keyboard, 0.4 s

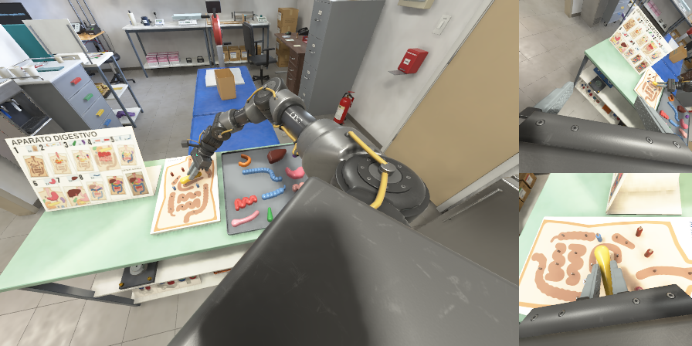R -307 587 504, -58 74 -34, -51 0 86, 18. L -526 275 -201, -36 63 69, 71 -29 64, 110. Base. Head -50 49. Camera 1489, 0 75 66, 100 0 0

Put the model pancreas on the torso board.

R> d3 f2 w1 x18
